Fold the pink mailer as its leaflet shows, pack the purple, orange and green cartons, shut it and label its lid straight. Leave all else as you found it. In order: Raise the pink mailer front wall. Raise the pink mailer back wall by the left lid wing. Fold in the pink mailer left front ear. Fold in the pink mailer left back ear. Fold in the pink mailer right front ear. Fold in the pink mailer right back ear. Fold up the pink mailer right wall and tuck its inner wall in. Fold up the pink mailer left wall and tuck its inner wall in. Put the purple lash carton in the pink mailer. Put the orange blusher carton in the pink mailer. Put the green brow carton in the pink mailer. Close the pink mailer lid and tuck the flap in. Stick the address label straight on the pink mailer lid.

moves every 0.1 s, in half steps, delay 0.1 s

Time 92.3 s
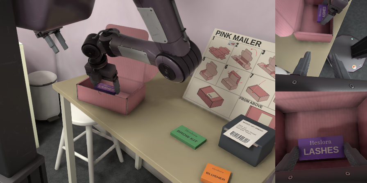C527 R476624482517593534589500455092e528557403 L427592507555579472454500411044e334505486

R502558497
R501538496
R499518497500500500510
R499506497
hold
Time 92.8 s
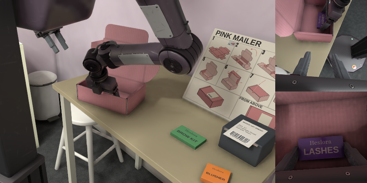C527 R476635483517593534589500455096e530555409 L427592507555579472454500411044e334505486

hold
hold
hold
R501480498500500500500
R501456498
R499430497
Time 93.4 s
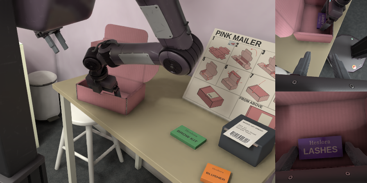C527 R476631483517593533589500455102e530555407 L427592507555579472454500411044e334505486

R502416494
R514408490500500500500
R530412484
R561446469
R588480453
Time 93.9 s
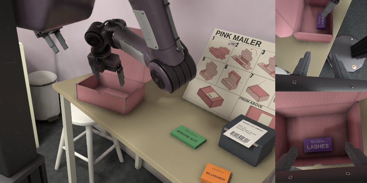C527 R480610480516593534590500456102e524561395 L426592507555579472454500411044e333505486

R602496447e541474427
R602498447e546466434
R598498450
R595498447
R592498443
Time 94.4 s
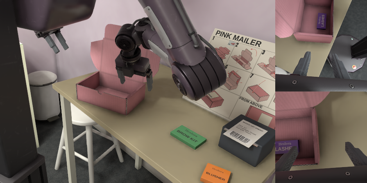C527 R509609465517593534590500455102e536550370 L427592507555579472454500411044e334505486

R592500436500502500497e568410440
R586500427
R576500421
R566500411500502500500
R559502407
